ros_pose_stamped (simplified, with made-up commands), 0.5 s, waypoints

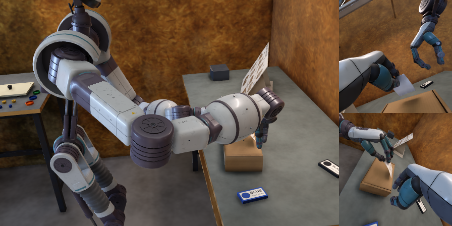R 715 -257 184, -1 0 -100, 36 93 -1, 26, tips 21 35 153, 30 81 154, 6 81 154. L 670 -99 187, 81 -13 -57, -58 -5 -81, 0, tips 22 -48 153, 34 -65 154, 9 -67 154. Base. Camera 344 -1396 946, 2 88 -47, 100 -6 -7
right_pose: {position: {x: 0.7145, y: -0.2570, z: 0.1841}, orientation: {x: -0.183, y: -0.983, z: 0.002, w: 0.005}}
right_gripper: {position: 0.0259}
right_thumb: {thumb_x: 0.0214, thumb_y: 0.0348, thumb_z: 0.1529}
right_index: {index_x: 0.0300, index_y: 0.0813, index_z: 0.1541}
right_middle: {middle_x: 0.0061, middle_y: 0.0809, middle_z: 0.1545}
left_pose: {position: {x: 0.6698, y: -0.0990, z: 0.1874}, orientation: {x: -0.621, y: 0.632, z: -0.374, w: 0.274}}
left_gripper: {position: 0.0000}
left_thumb: {thumb_x: 0.0217, thumb_y: -0.0481, thumb_z: 0.1530}
left_index: {index_x: 0.0338, index_y: -0.0648, index_z: 0.1544}
left_middle: {middle_x: 0.0086, middle_y: -0.0673, middle_z: 0.1544}
base: {forward: 0.0000, left: 0.0000, turn_left: 0.000}

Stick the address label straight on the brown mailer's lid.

right_pose: {position: {x: 0.7152, y: -0.2601, z: 0.1829}, orientation: {x: -0.183, y: -0.983, z: 0.002, w: 0.005}}
right_gripper: {position: 0.0261}
right_thumb: {thumb_x: 0.0216, thumb_y: 0.0349, thumb_z: 0.1527}
right_index: {index_x: 0.0300, index_y: 0.0815, index_z: 0.1541}
left_pose: {position: {x: 0.6695, y: -0.1046, z: 0.1651}, orientation: {x: -0.611, y: 0.642, z: -0.372, w: 0.276}}
left_thumb: {thumb_x: 0.0226, thumb_y: -0.0521, thumb_z: 0.1519}
left_index: {index_x: 0.0335, index_y: -0.0636, index_z: 0.1544}
left_middle: {middle_x: 0.0092, middle_y: -0.0664, middle_z: 0.1534}
